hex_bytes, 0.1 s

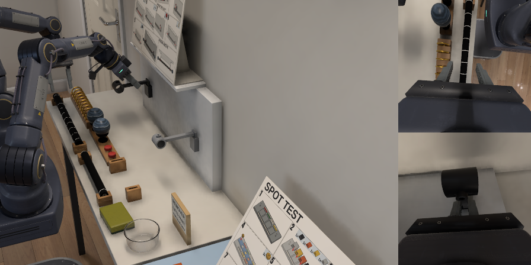R -247 805 1892, 58 78 24, -39 0 92, 13. L -523 810 1885, 16 91 -39, -92 -1 -40, 55. Base. Camera 954, -1 47 88, 100 2 0

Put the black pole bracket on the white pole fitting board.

800800800800800800FF38008008008008008007F1800800800
